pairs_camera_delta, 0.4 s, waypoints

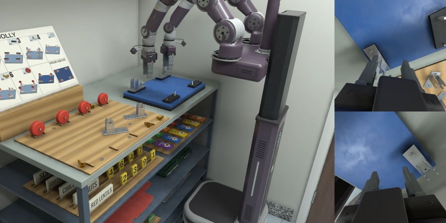R 3 -268 1785, -5 91 42, -42 -40 82, 57. L -104 -202 1628, -5 91 41, 38 40 -83, 55. Base. Camera 634, 5 -91 -42

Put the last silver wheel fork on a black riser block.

R: position x=+1 y=+0 z=+2 rotation rx=-0.1 ry=+0.0 rz=+0.0 | L: position x=+1 y=-1 z=+2 rotation rx=-0.1 ry=+0.0 rz=+0.0 | base forward=-7 left=+28 turn_left=+0.0
